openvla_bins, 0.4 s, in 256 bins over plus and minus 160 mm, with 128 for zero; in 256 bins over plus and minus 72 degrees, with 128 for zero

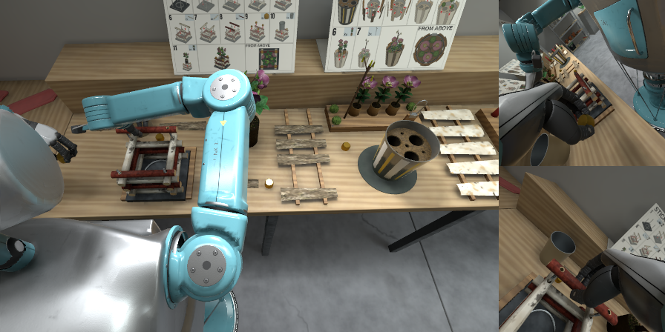R -328 -111 775, 2 47 88, -2 -88 47, 16, tips 15 32 124, 21 63 125, 4 63 125. L -507 -26 697, 1 52 86, -100 4 -2, 19, tips 15 -28 124, 24 -61 125, 7 -64 125. Base. Camera 787, -1 -51 -86

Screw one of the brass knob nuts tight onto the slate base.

128 139 147 128 128 128 4 127 122 130 128 131 129 128 129 129 128 128 128 128 128 128 12 128 128 128 128 128 128 128 128 128 128 128 128
